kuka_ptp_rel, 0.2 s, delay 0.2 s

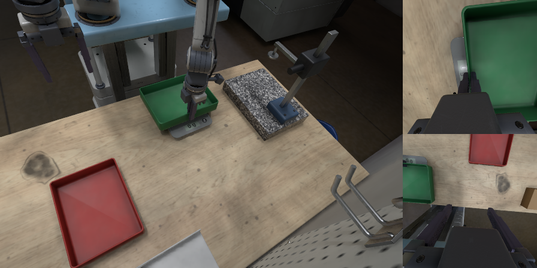R joints 30 0 133 0 46 -30, 517 -322 282, 0 0 -100, 0 -100 0, 80. L joints -31 47 115 0 18 -58, 612 -16 61, 0 0 -100, -100 -1 0, 3. Torso joints 872. Camera 1009 -307 684, -41 38 -83, 50 85 14

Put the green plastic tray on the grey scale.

L: PTP_REL {A1 -0.05, A2 0.36, A3 -0.09, A4 0.02, A5 -0.27, A6 0.04}
L: GRIP(0.0)
